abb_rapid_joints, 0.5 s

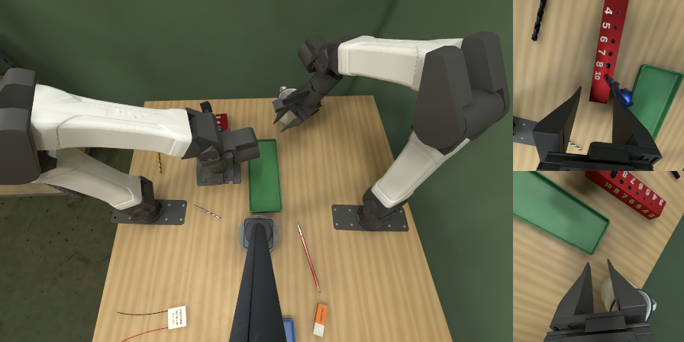R joints 28 9 112 49 68 73, 302 -54 79, -3 41 -91, 69 67 28, 30. L joints 72 -11 133 55 107 -102, 216 112 58, 29 6 -96, 11 -99 -3, 56. Camera -99 2 623, 42 1 -91, 3 -100 0
T_ROB_R: MoveAbsJ [28.0,8.9,111.7,49.0,67.6,73.4], vmax, fine, tool0;
T_ROB_R: g_MoveTo 29.5;
T_ROB_L: MoveAbsJ [72.1,-10.7,133.4,55.2,106.8,-102.2], vmax, fine, tool0;
T_ROB_L: g_MoveTo 56.0;

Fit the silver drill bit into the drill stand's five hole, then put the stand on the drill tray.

T_ROB_L: MoveAbsJ [71.8,-5.8,137.0,46.8,105.2,-102.3], vmax, fine, tool0;
